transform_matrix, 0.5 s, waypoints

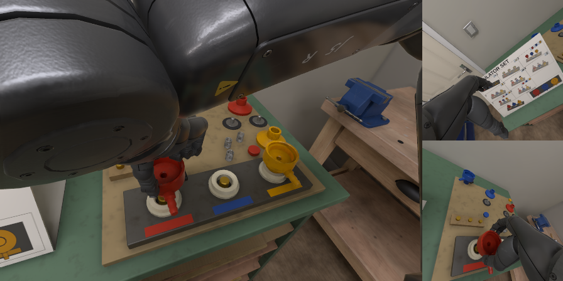R 386 -50 119, 1 0 -100, 85 -52 1, 53, tips 15 14 125, 24 82 125, 5 82 125, -10 42 56, -22 42 51. L 328 403 332, 0 0 -100, -100 0 0, 96, tips 15 12 123, 21 -106 124, 4 -106 125, -13 -107 122, -28 -104 102. Base. Head -22 30. Camera 202 -31 347, 66 -32 -68, -36 -93 9
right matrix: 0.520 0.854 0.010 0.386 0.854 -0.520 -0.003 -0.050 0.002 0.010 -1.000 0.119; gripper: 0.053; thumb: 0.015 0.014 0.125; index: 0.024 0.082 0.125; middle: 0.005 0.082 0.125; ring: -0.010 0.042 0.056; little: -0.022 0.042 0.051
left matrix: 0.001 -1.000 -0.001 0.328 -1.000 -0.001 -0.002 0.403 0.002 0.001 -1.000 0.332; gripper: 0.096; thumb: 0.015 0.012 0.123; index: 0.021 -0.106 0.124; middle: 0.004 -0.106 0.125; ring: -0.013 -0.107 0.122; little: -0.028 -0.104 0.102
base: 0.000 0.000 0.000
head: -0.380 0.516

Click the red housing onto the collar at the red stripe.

right matrix: 0.520 0.854 0.002 0.384 0.854 -0.520 0.001 -0.048 0.002 0.001 -1.000 0.114; gripper: 0.038; thumb: 0.019 0.060 0.108; index: 0.021 0.056 0.120; middle: 0.005 0.058 0.118; ring: -0.010 0.042 0.057
left matrix: 0.000 -1.000 -0.001 0.329 -1.000 0.000 -0.001 0.402 0.001 0.001 -1.000 0.333
head: -0.377 0.516
